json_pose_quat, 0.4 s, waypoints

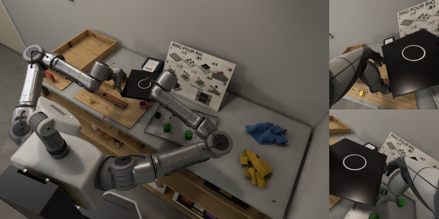R 599 -188 1079, -2 20 -98, 100 4 -1, 73, tips 11 6 134, 25 96 135, 6 95 135, -11 43 71. L 561 27 1080, 5 -20 -98, -95 -30 1, 73, tips 11 -6 134, 26 -96 135, 7 -96 135, -11 -44 71. Base. Camera -223 -524 2002, 59 24 -77, 37 -93 0
{"right": {"position": [0.599, -0.188, 1.079], "rotation": [0.077, -0.689, -0.718, -0.068], "gripper": 0.073, "thumb": [0.011, 0.006, 0.134], "index": [0.025, 0.096, 0.135], "middle": [0.006, 0.095, 0.135], "ring": [-0.011, 0.043, 0.071]}, "left": {"position": [0.561, 0.027, 1.080], "rotation": [0.067, 0.802, -0.588, 0.080], "gripper": 0.073, "thumb": [0.011, -0.006, 0.134], "index": [0.026, -0.096, 0.135], "middle": [0.007, -0.096, 0.135], "ring": [-0.011, -0.044, 0.071]}, "base": [0.000, 0.000, 0.000]}

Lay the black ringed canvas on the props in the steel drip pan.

{"right": {"position": [0.597, -0.185, 1.079], "rotation": [0.082, -0.679, -0.726, -0.067], "gripper": 0.071, "thumb": [0.011, 0.007, 0.134], "index": [0.032, 0.093, 0.136]}, "left": {"position": [0.561, 0.021, 1.080], "rotation": [0.069, 0.796, -0.597, 0.081], "gripper": 0.071, "thumb": [0.011, -0.007, 0.134], "index": [0.032, -0.093, 0.136], "middle": [0.007, -0.095, 0.135]}, "base": [0.002, -0.013, -0.025]}
